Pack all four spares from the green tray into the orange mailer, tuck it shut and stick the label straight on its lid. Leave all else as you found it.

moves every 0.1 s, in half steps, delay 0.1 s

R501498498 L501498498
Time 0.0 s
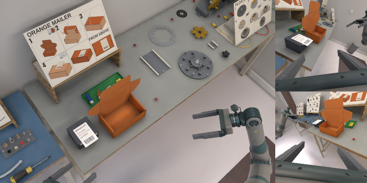C559 R593798378412547500519536591128e689834344 L466811327556545569582460459128e446836219

R501494498 L501494498
R501482498e499484502 L501482498e499484502
R503464499e500466500 L501464498e499466502
R503448499e499450502 L503448499e499450502
R503436499e500440506 L503436499e494442504
R501436498e499440508 L503436499e494442504
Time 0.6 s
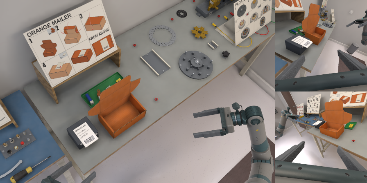C559 R593792378412547500519536591128e689829344 L466806327556545569582460459128e445831219

R501440498e500442506 L501438498e495442502
R501448498e498450499 L501448498e500448500
R501448498e498450499 L501448498e500448500
R501448498e498450499 L501448498e502450501
R501450498e499452497 L501450498e503450499
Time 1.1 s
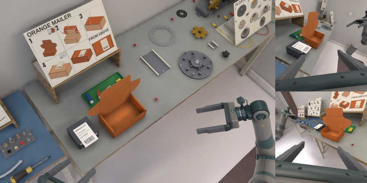C559 R593780378412547500519536591128e690817345 L466793327556545569582460459128e444819219

R501462498e499460491 L501462498e507458498
R501478498e499476491 L501478498e507474498
Re498492495
hold
hold
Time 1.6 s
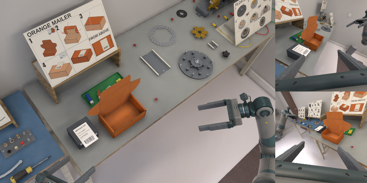C559 R593773378412547500519536591128e689809344 L466786327556545569582460459128e446811219

hold
hold
B501500501
B507498507
B519494519
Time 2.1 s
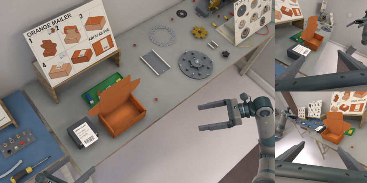C559 R593773378412547500519536592128e689809344 L466786327556545569582460459128e445811219

B533489533
B545486544
B554485552
L501500503 B559484556
B559484557
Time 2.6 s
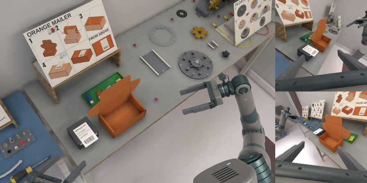C559 R572773401413547487505536593128e674809375 L454786332546545577587460471128e448811221

B555484554
B548486548
R505496493 B537489538
B524493525
B511497511
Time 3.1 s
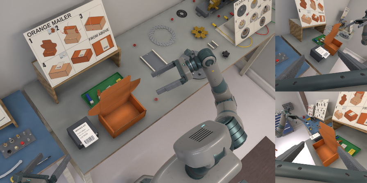C559 R542773423416547472489536593128e646809417 L438786335532545583591460487128e452811224

hold
hold
hold
hold
hold
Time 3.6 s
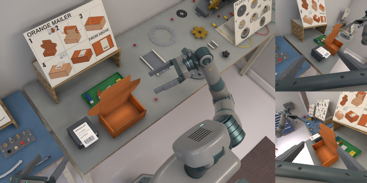C559 R541773422416547472489536593128e643809421 L437786334531545584591460487128e452811224

hold
hold
hold
hold
hold
R497520526507490498483 L506510541495510509494
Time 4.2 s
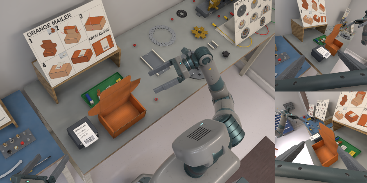C559 R541773423416547472489536593128e643809421 L437786334531545584591460487128e452811224

R493540555514480497467 L510522583487522519488
R490558579517472494500 L511532615482530525500e402458598
R490562586520470492482 L510534623481530527494e407462621
R491562584520470492500 L511532621481530527500e422472638
R488560579522470493484e473464539 L512530619483530528494
